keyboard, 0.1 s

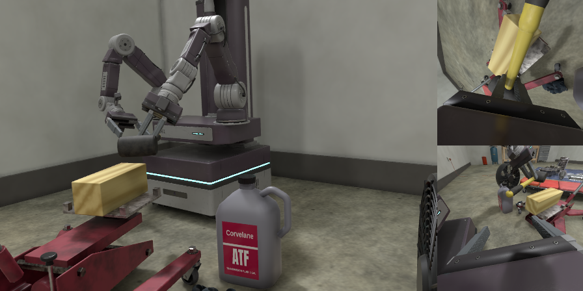R -326 200 1517, 54 41 -73, -73 -20 -65, 110. L -225 176 1153, -45 75 -48, 87 49 -5, 22. Camera 560, -1 17 99, 100 5 0

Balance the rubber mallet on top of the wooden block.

L> a17 f4 s2 e3 j1 x22
